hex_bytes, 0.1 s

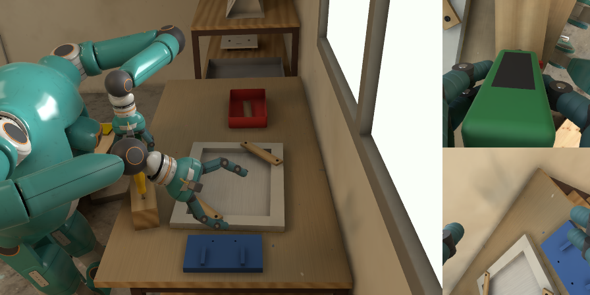R -10 598 770, 80 58 16, -42 73 -55, 99, tips 0 -59 146, 12 57 147, -12 58 147. L -281 710 1126, 6 100 3, -98 6 -21, 35, tips 0 26 144, 12 -27 146, -12 -27 146. Base. Camera 870, -3 52 85, 100 5 0

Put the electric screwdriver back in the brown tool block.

8008008008008008003548008008008008008008008008007FF80180C800800800D6B80083281B8007D38148007D2814800800800
